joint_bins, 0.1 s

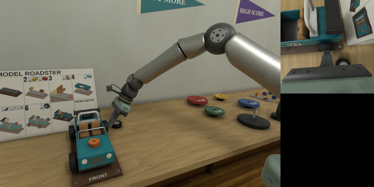R joints 36 53 15 76 25 37 -76, 702 -227 888, 46 26 -85, 49 -87 0, 0. Torso joints 516. Base. Camera 504 403 1250, 10 -95 -31, -99 -11 3

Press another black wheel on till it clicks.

127 129 128 127 128 129 129 0 128 128 128 128
